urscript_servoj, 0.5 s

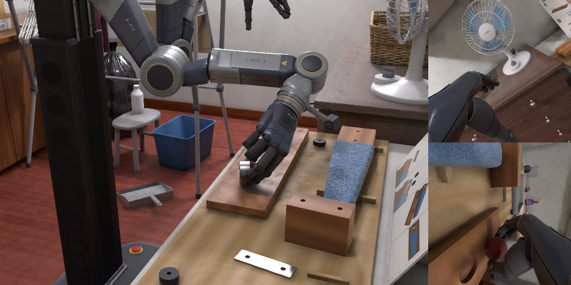R joints -16 38 7 50 -53 -114 55, 460 -257 57, -64 -25 -73, 36 -93 0, 39, tips 15 19 124, 24 73 125, 6 73 125, -10 40 64, -21 39 58. L joints 34 3 35 137 52 -103 -40, 323 357 243, 34 0 -94, -94 0 -34, 96, tips 15 12 123, 21 -106 124, 4 -106 125, -13 -107 122, -28 -104 102. Torso joints 640. Base. Camera 705 -1077 477, -33 86 -39, 93 36 -1
servoj([-0.2830, 0.6673, 0.1189, 0.8641, -0.9291, -1.9856, 0.9549]) # right
rq_move(151) # right
set_thumb([0.015, 0.019, 0.124]) # right
set_index([0.024, 0.073, 0.125]) # right
set_middle([0.006, 0.073, 0.125]) # right
set_ring([-0.010, 0.040, 0.064]) # right
set_little([-0.021, 0.039, 0.058]) # right
servoj([0.6000, 0.0478, 0.6042, 2.3861, 0.9076, -1.8015, -0.6960]) # left
rq_move(0) # left
set_thumb([0.015, 0.012, 0.123]) # left
set_index([0.021, -0.106, 0.124]) # left
set_middle([0.004, -0.106, 0.125]) # left
set_ring([-0.013, -0.107, 0.122]) # left
set_little([-0.028, -0.104, 0.102]) # left
set_torso([0.640])
set_base([0.000, 0.000, 0.0000])

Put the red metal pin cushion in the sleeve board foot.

servoj([-0.2881, 0.6719, 0.1287, 0.9099, -0.9549, -2.0131, 0.9090]) # right
rq_move(193) # right
set_thumb([0.017, 0.042, 0.119]) # right
set_index([0.023, 0.061, 0.123]) # right
set_middle([0.006, 0.061, 0.122]) # right
set_ring([-0.010, 0.040, 0.060]) # right
set_little([-0.021, 0.040, 0.054]) # right
servoj([0.6004, 0.0502, 0.6044, 2.3866, 0.9074, -1.8040, -0.6949]) # left
set_base([0.000, 0.000, 0.0002])
